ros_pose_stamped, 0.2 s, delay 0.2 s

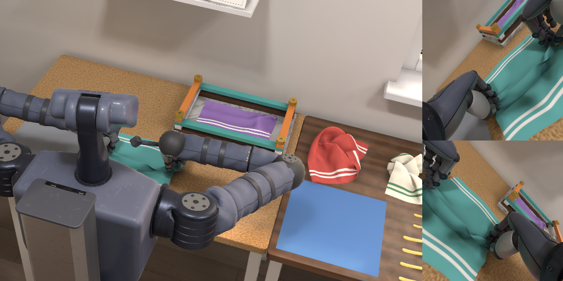R 455 -47 803, 3 0 -100, 98 20 3, 0, tips 15 30 123, 20 44 123, 3 43 123, -12 47 122, -27 49 109. L 453 141 803, 4 0 -100, -97 24 -4, 0, tips 16 -26 123, 20 -39 121, 5 -40 121, -12 -47 122, -28 -49 110. Base. Camera -788 -426 2144, 71 15 -69, 28 -96 8
right_pose: {position: {x: 0.4547, y: -0.0469, z: 0.8031}, orientation: {x: 0.631, y: 0.776, z: 0.009, w: 0.010}}
right_gripper: {position: 0.0000}
right_thumb: {thumb_x: 0.0151, thumb_y: 0.0300, thumb_z: 0.1231}
right_index: {index_x: 0.0204, index_y: 0.0438, index_z: 0.1233}
right_middle: {middle_x: 0.0034, middle_y: 0.0431, middle_z: 0.1233}
right_ring: {ring_x: -0.0125, ring_y: 0.0474, ring_z: 0.1220}
right_little: {little_x: -0.0274, little_y: 0.0488, little_z: 0.1090}
left_pose: {position: {x: 0.4527, y: 0.1411, z: 0.8030}, orientation: {x: -0.614, y: 0.789, z: -0.012, w: 0.015}}
left_gripper: {position: 0.0000}
left_thumb: {thumb_x: 0.0162, thumb_y: -0.0258, thumb_z: 0.1234}
left_index: {index_x: 0.0200, index_y: -0.0388, index_z: 0.1210}
left_middle: {middle_x: 0.0048, middle_y: -0.0396, middle_z: 0.1210}
left_ring: {ring_x: -0.0123, ring_y: -0.0469, ring_z: 0.1217}
left_little: {little_x: -0.0276, little_y: -0.0491, little_z: 0.1096}
base: {forward: 0.0000, left: 0.0000, turn_left: 0.000}

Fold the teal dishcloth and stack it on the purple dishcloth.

right_pose: {position: {x: 0.4519, y: -0.0462, z: 0.8335}, orientation: {x: 0.631, y: 0.776, z: 0.009, w: 0.010}}
right_thumb: {thumb_x: 0.0181, thumb_y: 0.0577, thumb_z: 0.1117}
right_index: {index_x: 0.0187, index_y: 0.0291, index_z: 0.1154}
right_middle: {middle_x: 0.0052, middle_y: 0.0377, middle_z: 0.1199}
right_ring: {ring_x: -0.0125, ring_y: 0.0481, ring_z: 0.1217}
right_little: {little_x: -0.0279, little_y: 0.0487, little_z: 0.1087}
left_pose: {position: {x: 0.4513, y: 0.1406, z: 0.8331}, orientation: {x: -0.614, y: 0.789, z: -0.012, w: 0.016}}
left_thumb: {thumb_x: 0.0182, thumb_y: -0.0528, thumb_z: 0.1134}
left_index: {index_x: 0.0186, index_y: -0.0299, index_z: 0.1158}
left_middle: {middle_x: 0.0051, middle_y: -0.0379, middle_z: 0.1196}
left_ring: {ring_x: -0.0123, ring_y: -0.0468, ring_z: 0.1217}
left_little: {little_x: -0.0275, little_y: -0.0490, little_z: 0.1096}
base: {forward: -0.0001, left: 0.0000, turn_left: 0.000}
